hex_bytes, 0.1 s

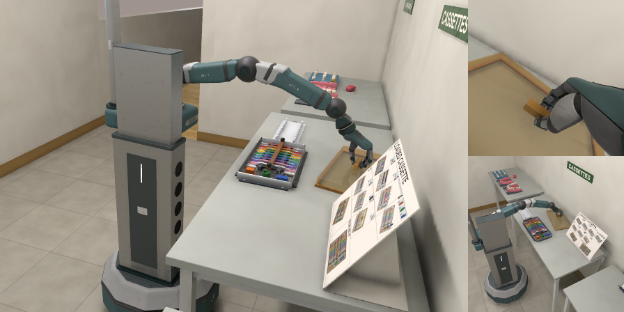R 522 603 1365, 7 99 12, 88 0 -48, 15, tips 15 31 125, 21 60 126, 4 61 126. Base. Camera 656, 3 41 91, 100 -7 0

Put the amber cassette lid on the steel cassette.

800800800800800800FFF8008008008077F47F8800800800800800800
